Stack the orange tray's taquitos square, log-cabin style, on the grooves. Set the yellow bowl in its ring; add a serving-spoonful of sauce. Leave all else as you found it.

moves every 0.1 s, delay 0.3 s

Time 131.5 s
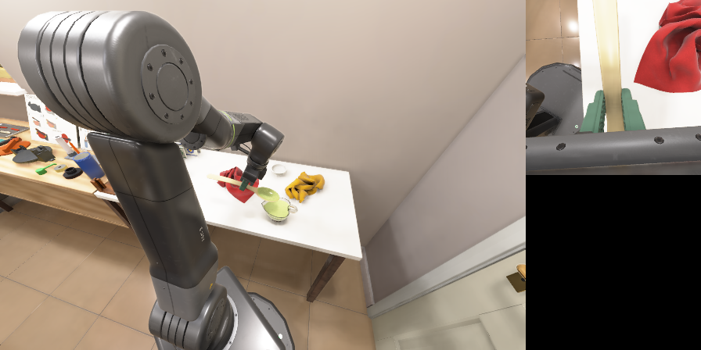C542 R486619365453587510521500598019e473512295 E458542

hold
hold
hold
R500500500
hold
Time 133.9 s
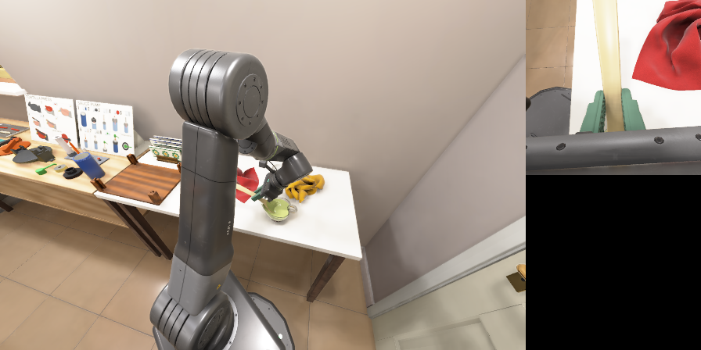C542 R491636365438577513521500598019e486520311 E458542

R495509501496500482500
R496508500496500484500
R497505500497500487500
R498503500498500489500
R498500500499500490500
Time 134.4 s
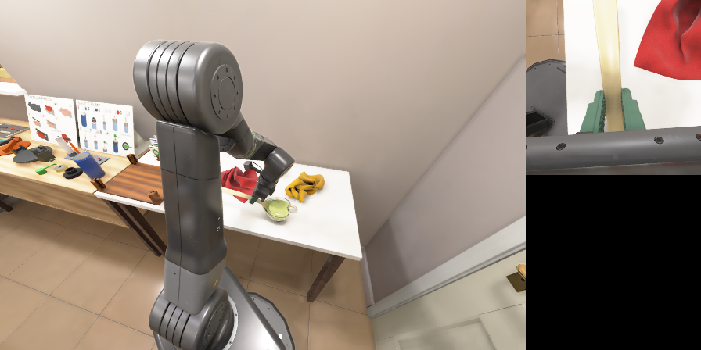C542 R489641365463592508521500598019e476517309 E458542

R498496499498500490500
R498492499498500491500
R499489500499500493500
R499488500499500496500
R499489499
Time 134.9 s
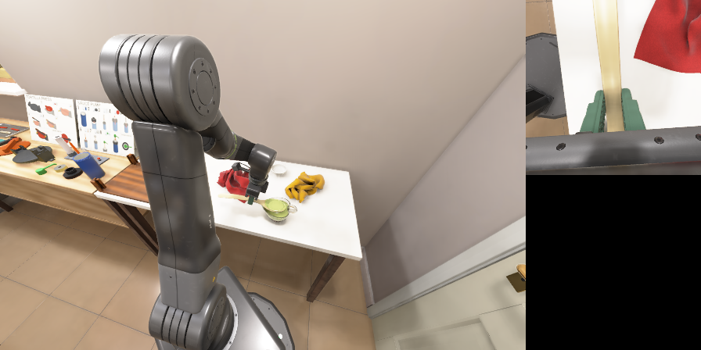C542 R488642366482598504521500598019e471515306 E458542

R499491499
R499492499
R499493499
R499494499500500501500
R500494499
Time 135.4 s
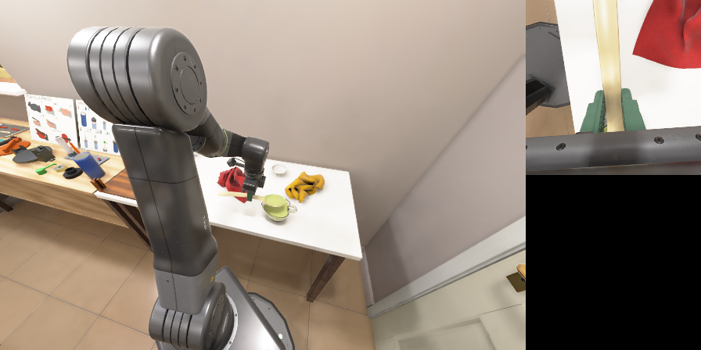C542 R488636366486599503521500598019e469514302 E458542

R500494500501500501500
R499493499
R499493499500500501500
R499494499
R500494499500500501500
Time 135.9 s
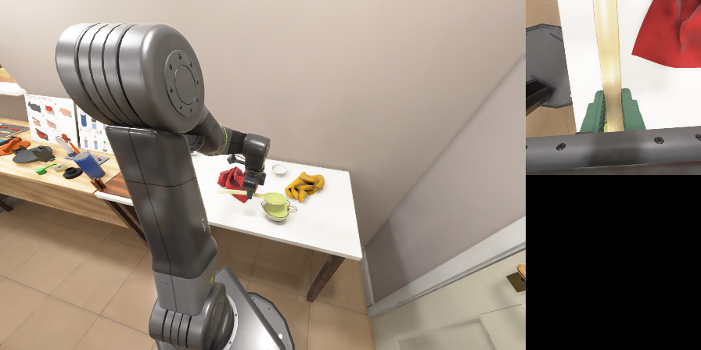C542 R488633366485599503521500598019e469513300 E458542

R500493499
R499493499
R499494500500500501500
R499494500
hold
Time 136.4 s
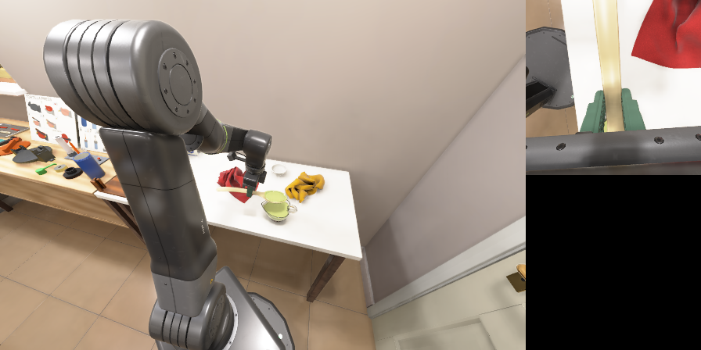C542 R488630366483599503521500598019e469513298 E458542

hold
hold
hold
hold
hold
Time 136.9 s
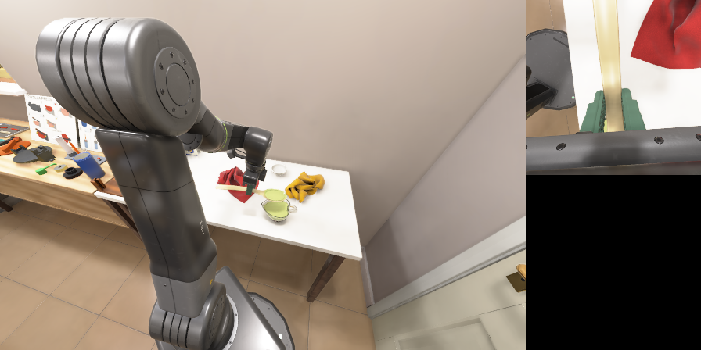C542 R488628366482598503521501598019e469513297 E458542

hold
hold
hold
hold
hold
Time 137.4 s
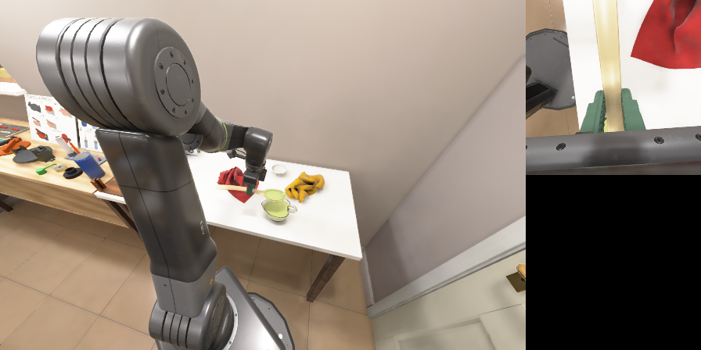C542 R488628366482598503521501598019e469513297 E458542

hold
hold
hold
hold
hold
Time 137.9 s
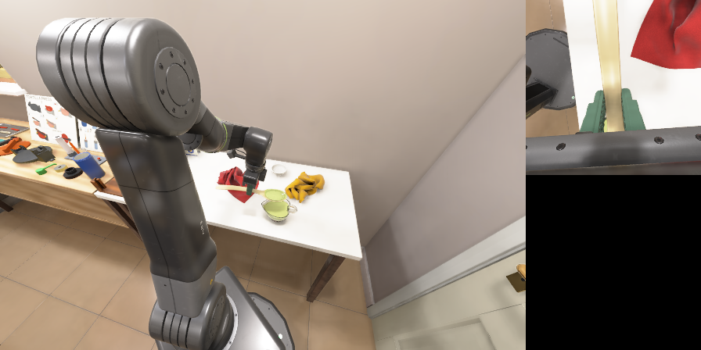C542 R488628366482598503521501598019e469513297 E458542

hold
hold
hold
hold
hold
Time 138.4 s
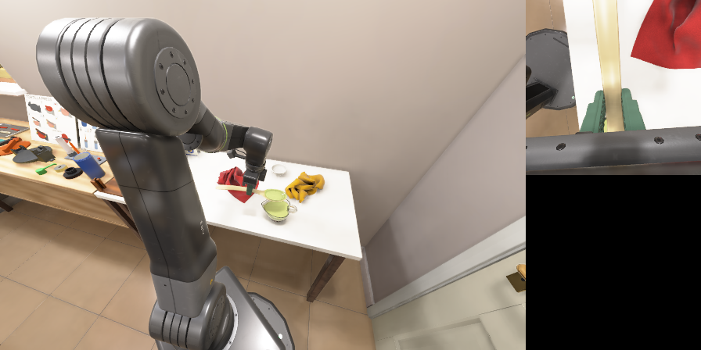C542 R488628366482598503521501598019e469513297 E458542

hold
hold
hold
hold
hold
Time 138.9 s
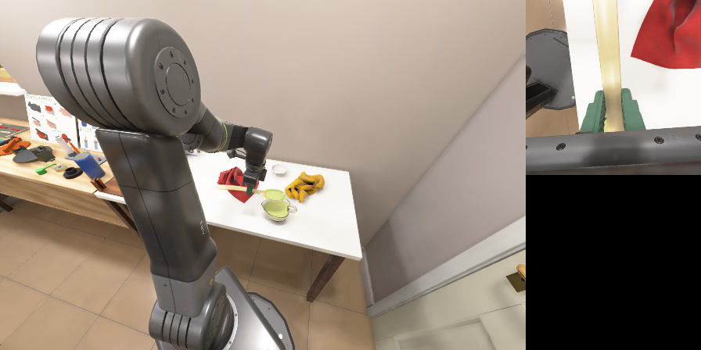C542 R488628366482598503521501598019e469513297 E458542

hold
hold
hold
hold
hold
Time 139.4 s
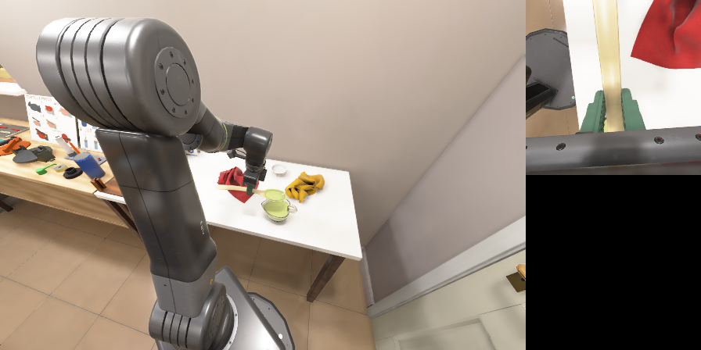C542 R488628366482598503521501598019e469513297 E458542

hold
hold
R499499498
hold
hold
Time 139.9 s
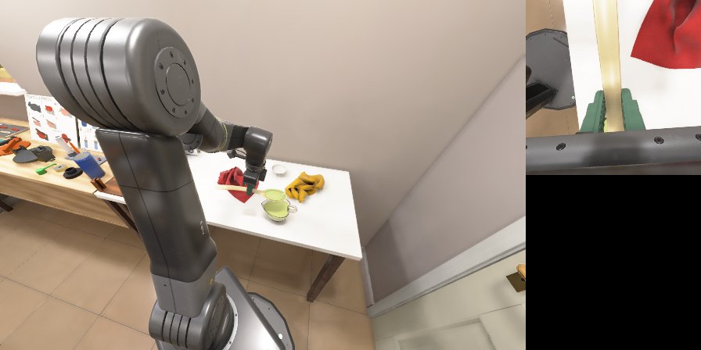C542 R488628366482598503521501598019e469513297 E458542

hold
R500494499
R499489499
R498484499
R495481498
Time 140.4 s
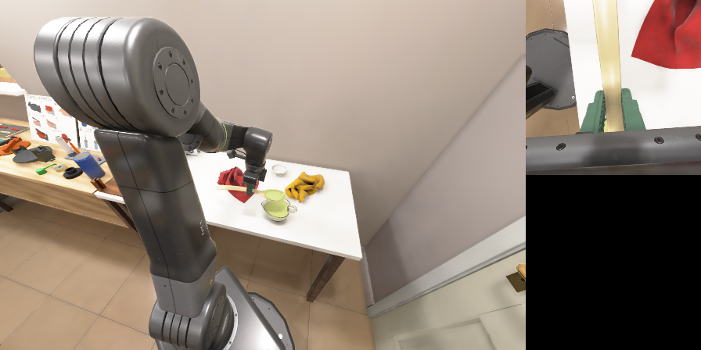C542 R488628365482598503521501598019e469512297 E458542

R491480496501500500500
R487482493
R483486490
R480489489
R478491489
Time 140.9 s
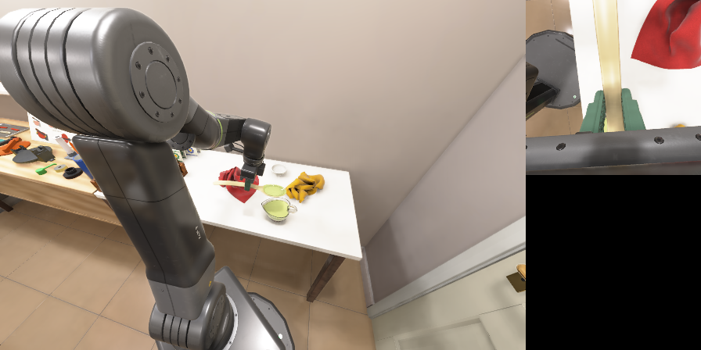C542 R485619364483598504521500598019e466511289 E458542

R477493488
R476493488
R476493488
R477493488
R477493488
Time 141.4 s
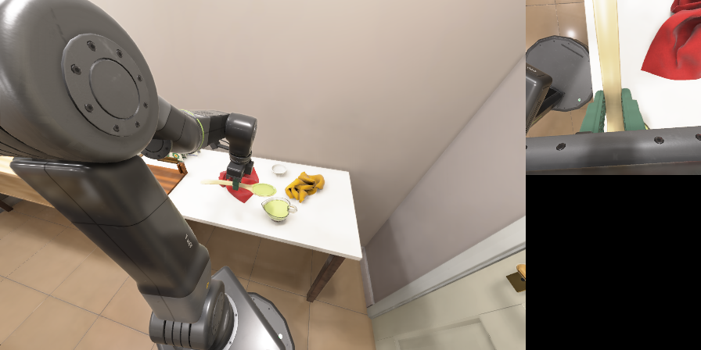C542 R475614359483598504521500598019e464509278 E458542

R477493488
R477493488
R477493488
R478493488
R478493489
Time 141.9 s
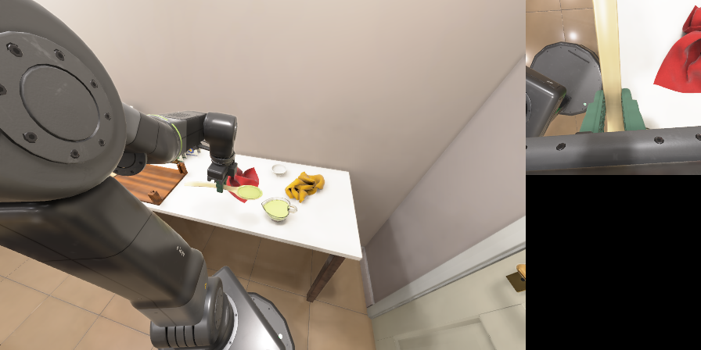C542 R463611353483598504521500598019e464509268 E458542

R480494490
R484495492
R489497494
R494498497
hold
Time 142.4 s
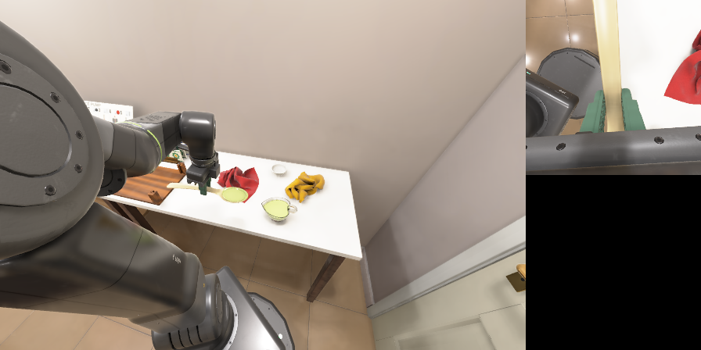C542 R452608347483598504521500598019e466509261 E458542

hold
hold
hold
hold
R500500501
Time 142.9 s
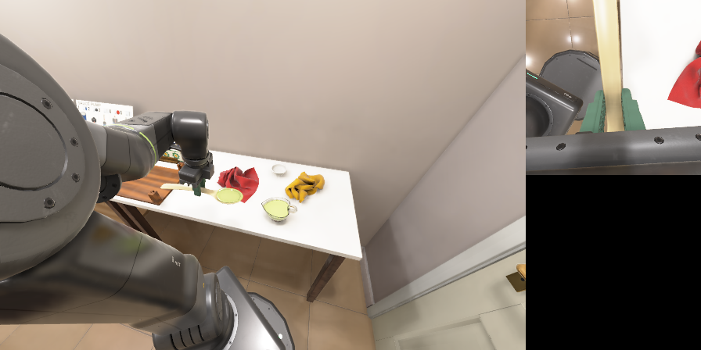C542 R449607346482598504521500598019e466509260 E458542

hold
hold
hold
hold
hold
